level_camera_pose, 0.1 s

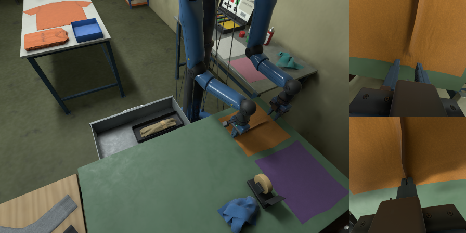R 342 836 547, 0 100 0, 46 0 -89, 2. L 588 819 670, 0 100 0, -45 0 89, 36. Base. Camera 1007, 1 78 63, 100 -2 0
R585709387500600500546500411002 L647705417500600500455500589036 B500500500

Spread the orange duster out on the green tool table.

R585710387500600500546500411000 L647706417500600500455500589040
